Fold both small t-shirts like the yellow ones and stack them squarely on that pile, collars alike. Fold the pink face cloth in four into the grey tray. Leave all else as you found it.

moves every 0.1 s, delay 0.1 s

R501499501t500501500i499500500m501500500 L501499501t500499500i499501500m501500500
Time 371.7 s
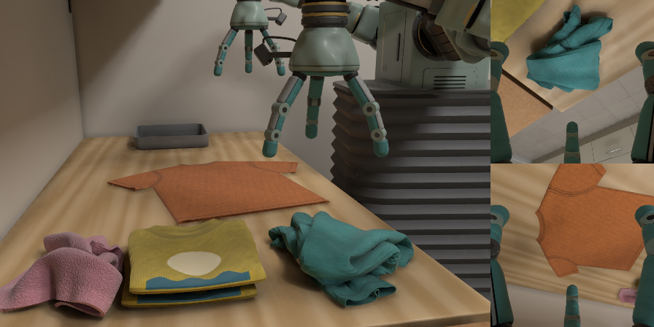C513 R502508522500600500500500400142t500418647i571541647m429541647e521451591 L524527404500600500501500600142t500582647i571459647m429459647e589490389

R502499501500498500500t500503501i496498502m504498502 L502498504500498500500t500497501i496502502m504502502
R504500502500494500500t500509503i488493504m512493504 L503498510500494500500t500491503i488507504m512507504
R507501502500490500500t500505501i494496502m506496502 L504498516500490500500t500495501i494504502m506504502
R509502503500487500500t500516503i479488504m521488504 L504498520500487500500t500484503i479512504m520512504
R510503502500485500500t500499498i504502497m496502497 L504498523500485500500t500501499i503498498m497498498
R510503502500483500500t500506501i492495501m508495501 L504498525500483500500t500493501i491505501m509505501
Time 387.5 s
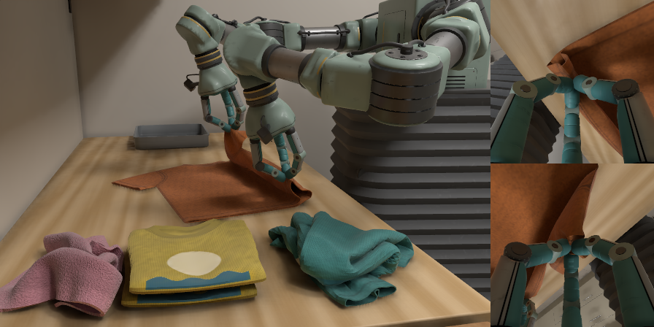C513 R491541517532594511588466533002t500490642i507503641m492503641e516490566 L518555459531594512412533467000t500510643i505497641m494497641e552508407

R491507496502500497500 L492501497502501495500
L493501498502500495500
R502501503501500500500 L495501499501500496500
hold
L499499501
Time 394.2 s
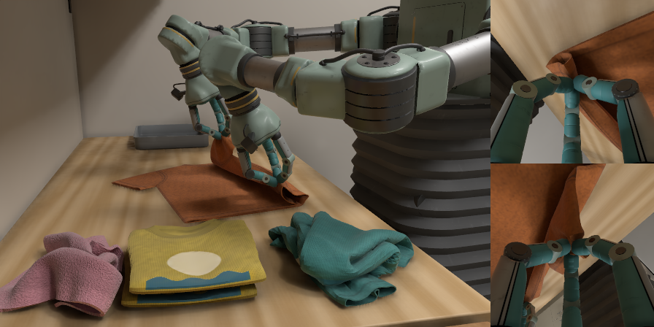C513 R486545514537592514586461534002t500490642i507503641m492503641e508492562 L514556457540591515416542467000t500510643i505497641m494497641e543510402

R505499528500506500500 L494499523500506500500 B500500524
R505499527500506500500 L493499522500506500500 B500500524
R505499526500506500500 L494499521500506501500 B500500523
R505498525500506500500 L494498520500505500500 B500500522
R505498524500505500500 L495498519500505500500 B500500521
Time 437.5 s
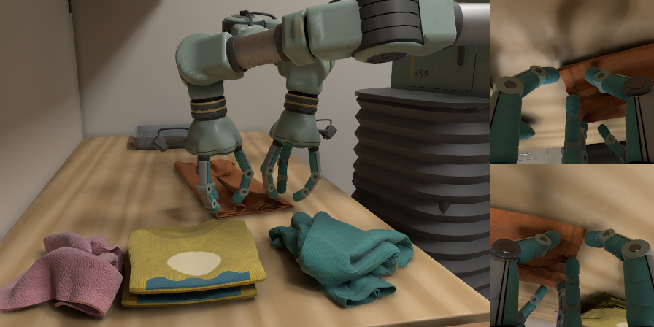C513 R517561453483599497510499401034t500475646i522513646m478513647e500489518 L488561442511599508441500581034t500525647i522487647m478488647e547488414

R501506501 L502506500
R501506501 L502506500
R501505500 L502505501
R501503500
L502501500
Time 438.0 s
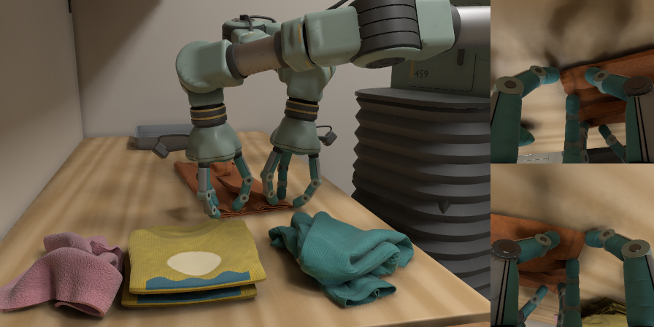C513 R517564453483598497510499401034t500475646i522513646m478513647e500492518 L488564442511599507442501582034t500525647i522487647m478488647e547490415

hold
hold
L502499500
hold
hold
Lt500499499
L503499501
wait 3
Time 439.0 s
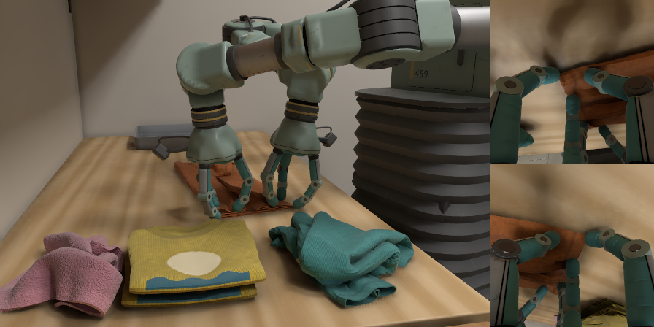C513 R517564453483598497510499401034t500475646i522513646m478513647e500492518 L488564442511599507442501582034t500524646i522487647m478488647e547490415

hold
Lt500501501
R501500500 L502500500
R500501500 L502501500
R500502500
R500502500 L502501500
Rt500501500i500500501m501499500 L502501501t500499500i498501500m502501500
Rt500507497i492496497m509494496 Lt500494498i493504497m507504497
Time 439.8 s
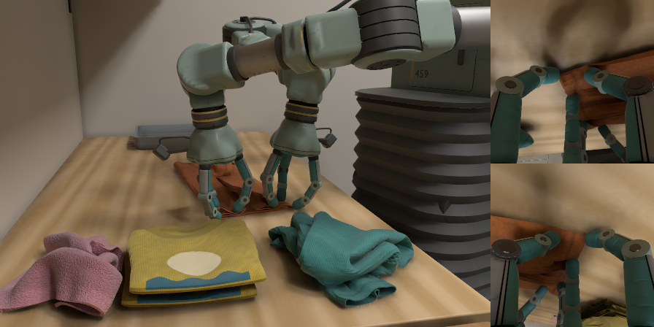C513 R517565453483598497510499401034t500475646i522512646m478513647e500492518 L488564442511599507442501581034t500525647i522487647m478488647e547491415

Rt500518492i479488489m523487488 L502502501t500487495i483510492m517509492
Rt500527485i468482478m533481477 Lt500481492i477513487m523513487
R501500501t500521489i475486483m525486482 Lt500487494i484509491m516509491
Rt500508497i488494494m512494494 L502499500t500496499i495503498m505503498
R502500500t500502501i494498499m505499500 L502500500t500500501i499500501m501500501
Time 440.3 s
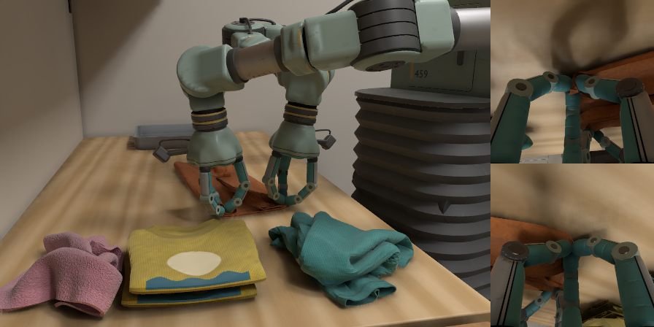C513 R517566453483598497510499401000t500491640i508504639m494501639e500493518 L488565442511599507442501582004t500512642i508496640m492496640e547491415

R501500500t500497503i501501503m498503503 Lt500502502i501498502m499498502
R501501500t500495504i505503505m494506505 L502501500t500503502i503498503m497498503
Rt500497503i503502503m496504504 L502501500t500503502i503498503m497498503
R500501500 L502502500i503498502m496498502
Lt500503502m497498502
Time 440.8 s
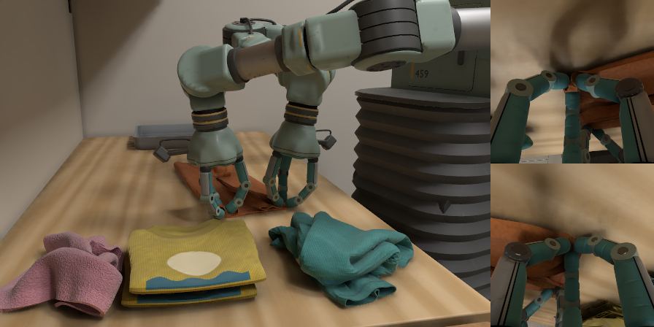C513 R517566453482598497510499401006t500489644i510505643m491505644e500493518 L489565442511599507442501581009t500513643i511493644m490495644e547491415

Rm499501501 Li502499501
Rt500497502i502502502m498502502 Lt500504502i502499501m497498502
Rt500494502i505503502m495504502 Lt500505502i503498501m495497502
R501501500t500491503i507504503m492505503 Lt500507503i505497502m494496503
Ri507505503
Rt500491503i508505504m492505503 Lt500508503i505497502m494496502
Rt500495502i505503503m496503502 L502502501t500505503i503499502m496497502
